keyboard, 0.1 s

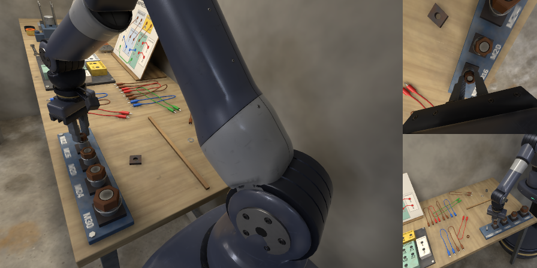R -281 414 492, -1 100 1, -29 0 -96, 23. Base. Camera 483, 9 59 80, 99 -15 0

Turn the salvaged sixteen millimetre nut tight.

> z15
